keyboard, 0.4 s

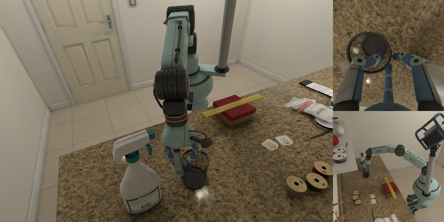R 22 458 325, 7 97 -24, -95 -1 -31, 22, tips 0 -19 146, 16 9 146, -16 9 146. Camera 1441, -3 61 79, 100 5 0

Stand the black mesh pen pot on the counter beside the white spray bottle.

> x10 thumb 0 7 0 index -3 -2 0 middle 3 -2 0
